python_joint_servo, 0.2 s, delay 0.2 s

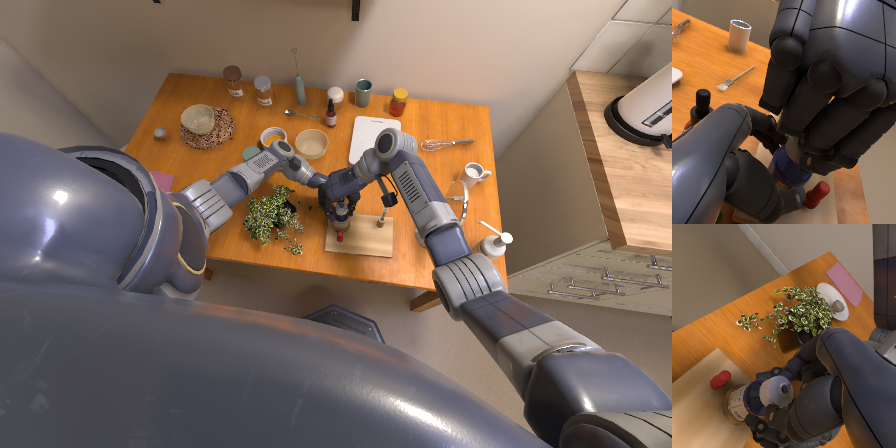R joints -23 41 -22 48 51 -82 -84, 413 141 123, 0 0 -100, -50 87 0, 15, tips 15 26 124, 15 66 125, 7 45 63, -10 42 56, -22 42 51. L joints 42 39 -71 34 108 -82 -54, 414 141 75, -60 -57 -56, -69 73 0, 38, tips 15 -19 124, 24 -71 125, 7 -72 125, -10 -43 56, -22 -42 50. Torso joints 695. Base. Head 22 66. Camera 89 25 783, 38 15 -91, 38 -93 0
right.servo_j([-0.405, 0.715, -0.382, 0.843, 0.888, -1.433, -1.465])
right.gripper.move(0.015)
right.move_thumb(0.015, 0.026, 0.124)
right.move_index(0.015, 0.066, 0.125)
right.move_middle(0.007, 0.045, 0.063)
right.move_ring(-0.010, 0.042, 0.056)
right.move_little(-0.022, 0.042, 0.051)
left.servo_j([0.737, 0.674, -1.248, 0.602, 1.887, -1.427, -0.947])
left.gripper.move(0.038)
left.move_thumb(0.015, -0.019, 0.124)
left.move_index(0.024, -0.071, 0.125)
left.move_middle(0.007, -0.072, 0.125)
left.move_ring(-0.010, -0.043, 0.056)
left.move_little(-0.022, -0.042, 0.050)
torso.move(0.695)
base.move(0.000, 0.000, 0.000)
head.move(0.387, 1.150)

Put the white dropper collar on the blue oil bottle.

right.servo_j([-0.392, 0.458, -0.340, 1.211, 0.610, -1.184, -0.835])
right.gripper.move(0.000)
right.move_thumb(0.018, 0.045, 0.119)
right.move_index(0.018, 0.046, 0.119)
right.move_ring(-0.011, 0.043, 0.055)
right.move_little(-0.021, 0.041, 0.051)
left.servo_j([0.737, 0.674, -1.247, 0.600, 1.888, -1.428, -0.949])
left.gripper.move(0.023)
left.move_thumb(0.017, -0.048, 0.116)
left.move_index(0.022, -0.056, 0.121)
left.move_middle(0.006, -0.057, 0.120)
left.move_ring(-0.011, -0.042, 0.056)
head.move(0.386, 1.149)
